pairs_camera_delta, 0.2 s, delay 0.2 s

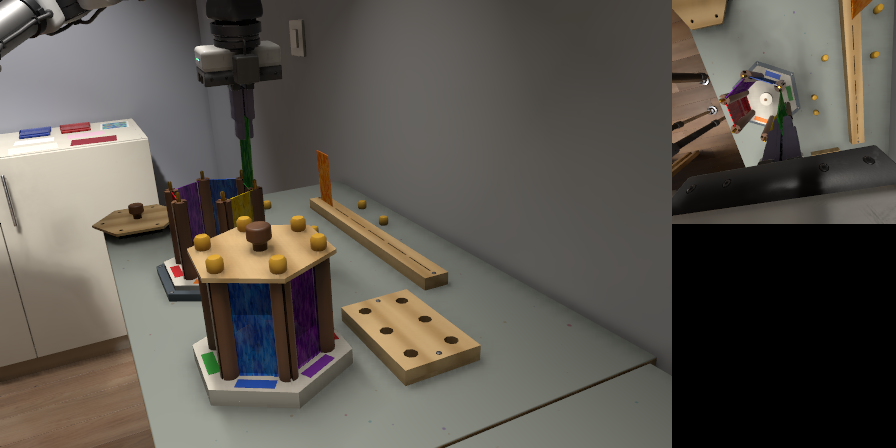R -136 -140 846, 1 89 45, 91 -20 38, 1. Base. Camera 388, -5 -93 -35

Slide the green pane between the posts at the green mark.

position x=-3 y=+20 z=+18 rotation rx=-5.6 ry=+1.3 rz=-2.4 grip=-1 | base forward=+0 left=+0 turn_left=+0.0
